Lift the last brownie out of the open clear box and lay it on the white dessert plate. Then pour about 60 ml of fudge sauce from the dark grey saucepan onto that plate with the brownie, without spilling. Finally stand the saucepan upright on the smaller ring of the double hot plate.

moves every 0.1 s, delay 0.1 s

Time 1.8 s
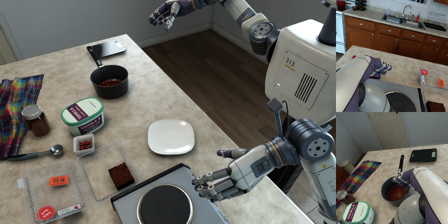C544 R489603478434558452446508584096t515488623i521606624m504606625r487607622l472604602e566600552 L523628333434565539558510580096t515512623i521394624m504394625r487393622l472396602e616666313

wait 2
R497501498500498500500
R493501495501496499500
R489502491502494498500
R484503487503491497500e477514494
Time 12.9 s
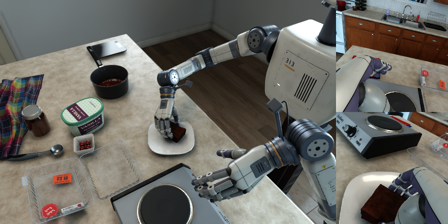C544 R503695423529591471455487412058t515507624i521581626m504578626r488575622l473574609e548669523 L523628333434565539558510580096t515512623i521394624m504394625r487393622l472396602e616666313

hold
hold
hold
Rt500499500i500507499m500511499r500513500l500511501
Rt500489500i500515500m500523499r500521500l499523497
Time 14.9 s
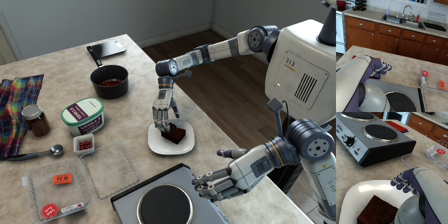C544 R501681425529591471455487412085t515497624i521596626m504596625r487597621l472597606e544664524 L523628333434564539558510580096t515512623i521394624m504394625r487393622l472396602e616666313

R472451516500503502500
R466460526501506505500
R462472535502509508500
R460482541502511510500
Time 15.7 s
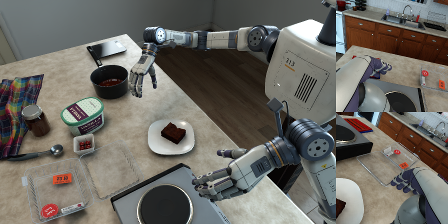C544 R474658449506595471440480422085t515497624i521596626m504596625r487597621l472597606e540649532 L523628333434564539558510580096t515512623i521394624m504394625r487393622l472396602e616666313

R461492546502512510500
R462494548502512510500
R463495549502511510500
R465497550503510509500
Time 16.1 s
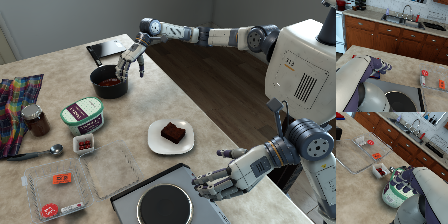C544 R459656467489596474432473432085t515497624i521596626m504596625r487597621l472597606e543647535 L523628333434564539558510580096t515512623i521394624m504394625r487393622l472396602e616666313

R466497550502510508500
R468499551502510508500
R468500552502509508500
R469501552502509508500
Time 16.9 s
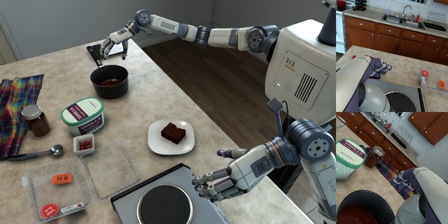C544 R434655506466592483424462446085t515497624i521596626m504596625r487597621l472597606e544647536 L523628333434564539558510580096t515512623i521394624m504394625r487393622l472396602e616666313

R486503522
R493501510
R497500504
hold
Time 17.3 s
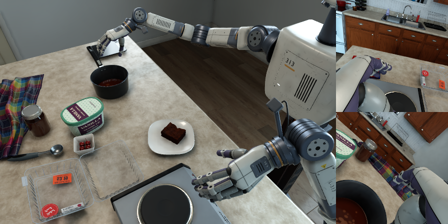C544 R429656514464592484424462448085t515497624i521596626m504596625r487597621l472597606e540645534 L523628333434565539558510581096t515512623i521394624m504394625r487393622l472396602e616666313

hold
hold
B500496500
B500485500
B500469500
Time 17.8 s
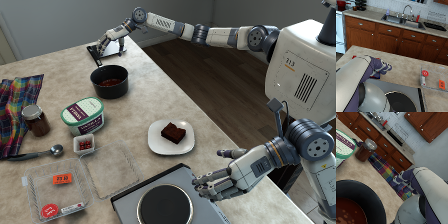C544 R428656514464592484424462448085t515497624i521596626m504596625r487597621l472597606e540645534 L523628333434564539558510580096t515512623i521394624m504394625r487393622l472396602e615666313

B500454499
B500444499
B500441499
B500445499
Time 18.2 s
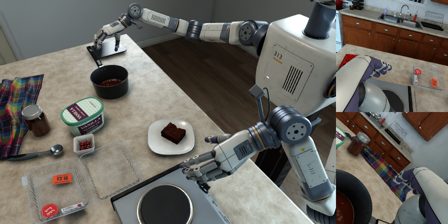C544 R420656528464592485424462448085t515497624i521596626m504596625r487597621l472597606e532645549 L514628347435564540559510580096t515512623i521394624m504394625r487393622l472396602e607666328

B500455499
B500469500
B500486500
hold
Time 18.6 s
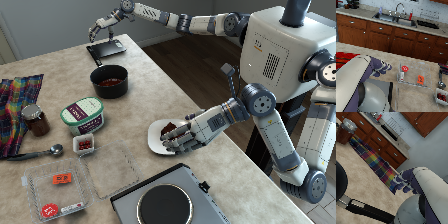C544 R410656547464592484424461448085t515497624i521596626m504596625r487597621l472597606e522645566 L504628366435565539559510580096t515512623i521394624m504394625r487393622l472396602e597666345

hold
hold
hold
R499502503
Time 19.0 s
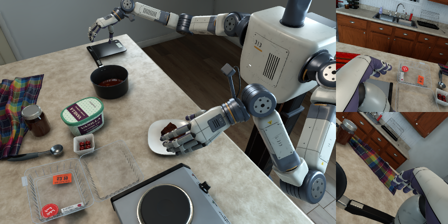C544 R411655546464592485424462448085t515497624i521596626m504596625r487597621l472597606e522645566 L504628364434564540559510580096t515512623i521394624m504394625r487393622l472396602e597666345

hold
hold
hold
hold
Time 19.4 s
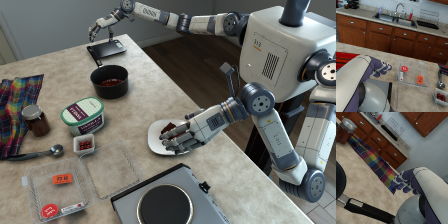C544 R411656547464592484424462448085t515497624i521596626m504596625r487597621l472597606e522645566 L504628366435565540559510580096t515512623i521394624m504394625r487393622l472396602e597666345

hold
R497507499t500505500i500496500m500495500r500495500
R494513496t500512500i500489500m500488500r500488500l501494503
R490524492t500511500r500494500
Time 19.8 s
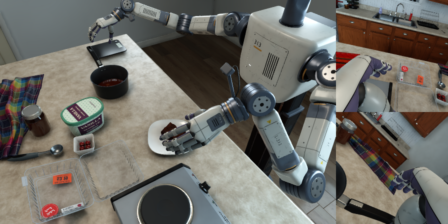C544 R410656546464592485424461448082t515498624i521595626m504596625r487596621l472597606e522645566 L504628366435565540559510580096t515512623i521394624m504394625r487393622l472396602e597666345

R487531490t500505500i500499500m500499500r500496500l501493503
R484538488t501517499i500493500m500496500r500497500l500495501
R483540488t500505500i500497500m500498500r500497500l500496501
R483541489500499501500t501515499i500491500m500493500
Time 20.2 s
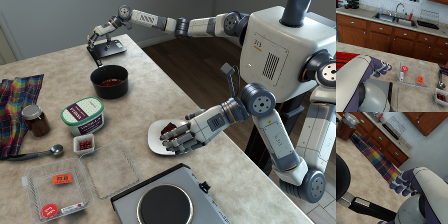C544 R406667543464592484424462448061t515510624i521587626m504587625r487587621l473589609e519649561 L504628365435565540559510580096t515512623i521394624m504394625r487393622l472396602e597666345

R484540490t499493500i500501499m500500501
R484539491m500501500
R485538493i500504500
R486535494
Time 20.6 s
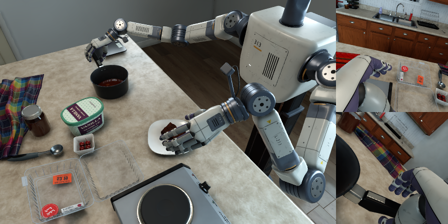C544 R399682539464592484425461447055t515513624i521583625m504584626r487585621l474583611e514654552 L504628365435565540559510580096t515512623i521394624m504394625r487393622l472396602e597666345

R488530495
R491523496
R494515497
R497508499
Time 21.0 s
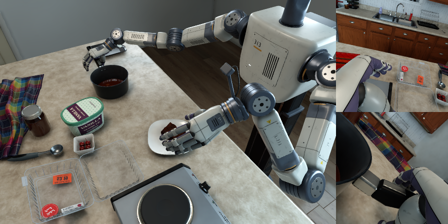C544 R395694537464592484425461447060t515510624i521585626m504584625r487585621l474583611e508655544 L504628365435565540559510580096t515512623i521394624m504394625r487393622l472396602e597666345

hold
hold
hold
Rt502510500i500493500m500493500r500493500l497505499
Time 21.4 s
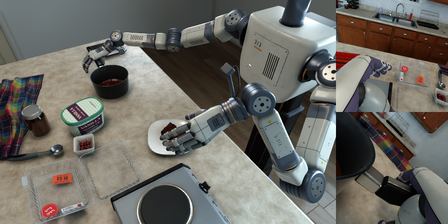C544 R394696537463592484425461447060t515510624i521585626m504584625r487585621l473583611e507654542 L504628365435564540559510580096t515512623i521394624m504394625r487393622l472396602e597666345

Ri501490501m499491502r499489501l494498501
Ri502484498m500485496r498484498l499485502
Ri502484497m500485495r499485497l499485502
Ri501484496m501485494r501485496l501485501
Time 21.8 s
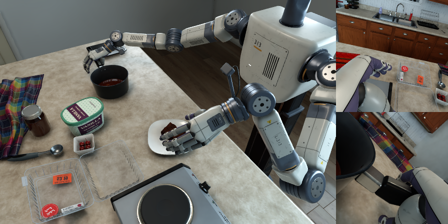C544 R394696537464592484425461447040t516519624i522574626m504574625r486574622l469580612e507655542 L504628365435564540559510580096t515512623i521394624m504394625r487393622l472396602e597666345

Ri499485495m501486493r502486495l503486499
Ri498486494m501487493r502486494l504486498
Ri498486493m500487492r502487493l505487497
Ri498487492m500488491r501488492l505487496
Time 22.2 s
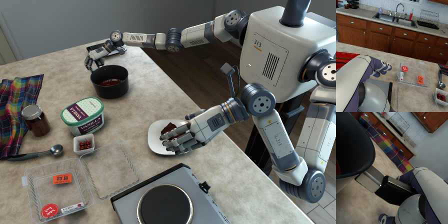C544 R394696537464592484425461447019t517520624i522554619m505555616r488555615l473559612e507655542 L504628365435564540559510580096t515512623i521394624m504394625r487393622l472396602e597666345

Ri498487491m500489490r501488491l505488495
Ri499488491m500490490r501489491l505488494
Ri499491491m500491489r502490490l505489493
Ri499494493m501492489r501491490l504491494
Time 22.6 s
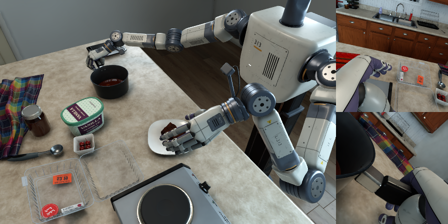C544 R394696537463592484425461447004t517520624i520537609m505541604r490539604l478544606e507655542 L504628365435564540559510580096t515512623i521394624m504394625r487393622l472396602e597666345

Ri499497494m501493488r501492489l505490492
Ri500498495m500494488r501493489l504490491
Ri500499495m500495488r501494488l503491491
Ri500499495m500497491r501495489
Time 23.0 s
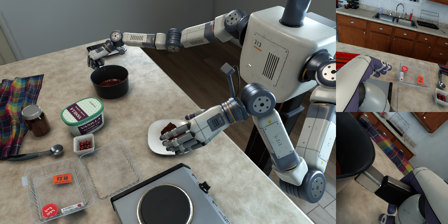C544 R394696537463592484425461447000t517520624i519531600m506531589r491528590l482531597e507655542 L504628365435564540559510580096t515512623i521394624m504394625r487393622l472396602e597666345

Ri500499495m500500493r500498491l502498497
Rt499500500i500499495m500501495r500499493
Rt495503498i500500495m500502495r500501494
Ri500500496m500502496r500501495
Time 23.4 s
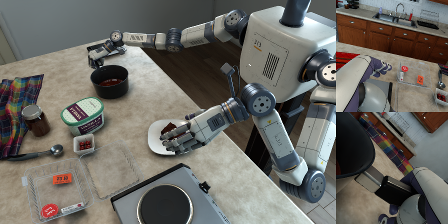C544 R394696537463592484425461447000t516519624i519529593m505529578r492525579l482525591e507655542 L504628365435564540559510580096t515512623i521394624m504394625r487393622l472396602e597666345

Rt497501499i500500496m500502496r500501495
Rt499500499i500500495m500503496r500502495
Rt499500500m500503496r500502496
Ri500501496m500503497r500502496
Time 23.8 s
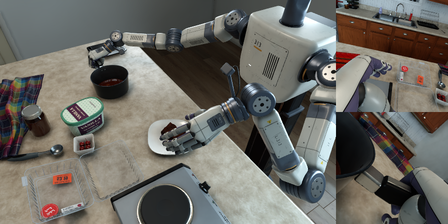C544 R394696537463592484425461447000t512522623i519529587m505532573r492526572l482525591e507655542 L504628365435564540559510580096t515512623i521394624m504394625r487393622l472396602e597666345

Ri500501496m500503496r499502496
Ri500501496m500503497r499502496
Ri500501496m500503497r499503496
Ri500501496m500503497r500503497
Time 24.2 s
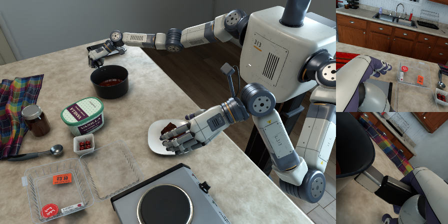C544 R394696537463592484425461447000t511522623i519530582m505536568r491529567l483525591e507655542 L504628365435564540559510580096t515512623i521394624m504394625r487393622l472396602e597666345

Ri500502496m500503496r500503497
Ri500502496m500503496r500503497
Ri500502496m500502495r499503497
Ri501502496r499503497
R500497500
R500492500
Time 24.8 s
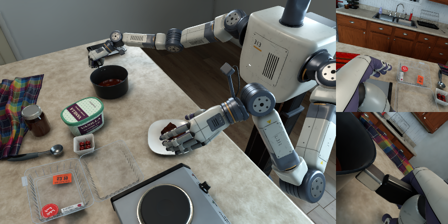C544 R394696537463592485425461447000t511522623i519534573m505537566r490534562l483525591e507655542 L504628365435565540559510580096t515512623i521394624m504394625r487393622l472396602e597666345

R500484500i500502496m500503497r500503496
R500474500
R500465500r501502495
R501456500m501502495
